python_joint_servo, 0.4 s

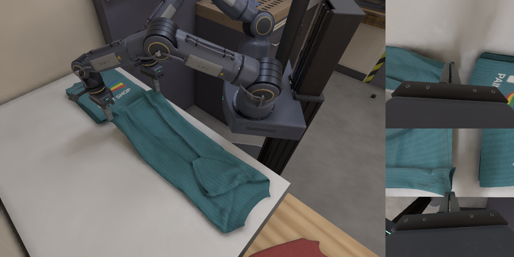R joints -18 61 10 79 -24 56 -14, 486 35 102, -13 9 -99, 81 -56 -16, 4. L joints -2 67 -9 46 -18 75 -119, 630 238 102, -14 10 -99, 81 -57 -17, 3. Torso joints 571. Base. Camera 202 821 756, 9 -65 -75, -99 -15 0
right.servo_j([-0.315, 1.066, 0.176, 1.382, -0.411, 0.975, -0.242])
right.gripper.move(0.004)
left.servo_j([-0.036, 1.176, -0.153, 0.809, -0.320, 1.305, -2.085])
left.gripper.move(0.003)
torso.move(0.571)
base.move(0.000, 0.000, 0.000)

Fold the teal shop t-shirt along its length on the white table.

right.servo_j([-0.303, 1.058, 0.187, 1.347, -0.396, 1.023, -0.268])
right.gripper.move(0.000)
left.servo_j([-0.046, 1.202, -0.154, 0.727, -0.322, 1.373, -2.089])
left.gripper.move(0.002)
